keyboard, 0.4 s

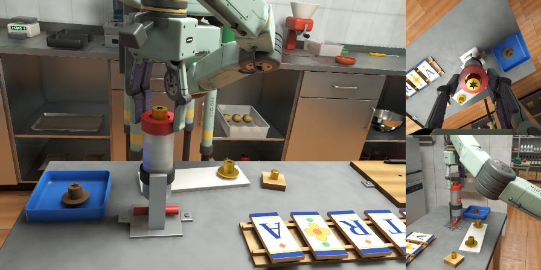R -52 181 470, 0 100 0, -91 0 42, 56. Camera 386, 4 41 91, 100 -9 0

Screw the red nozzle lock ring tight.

> r1 e45 x11
